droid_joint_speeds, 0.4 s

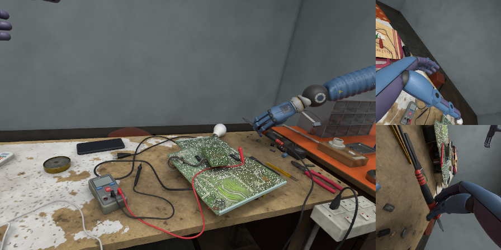R joints 53 98 -79 117 -97 11 129, 559 -610 836, 53 -27 -80, 51 86 5, 24, tips 15 21 145, 23 55 142, 6 63 142, -10 59 138. L joints 50 17 -15 91 68 -63 73, 874 72 1174, 1 -100 -8, -97 -3 25, 116, tips 15 27 139, 23 -111 142, 6 -111 142, -11 -111 137. Torso joints 369. Camera 501 265 1152, 39 -84 -37, -89 -45 10

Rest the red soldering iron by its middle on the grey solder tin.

[0.08, 0.00, 0.18, 0.08, 0.06, 0.24, 0.04, 0.92, 0.000, 0.000, 0.000, 0.000, 0.000, 0.000, 0.000, 0.000, 0.000, 0.000, 0.000, 0.000, 0.00, 0.00, 0.00, 0.00, 0.00, 0.00, 0.00, 0.00, 0.000, 0.000, 0.000, 0.000, 0.000, 0.000, 0.000, 0.000, 0.000, 0.000, 0.000, 0.000, 0.000]
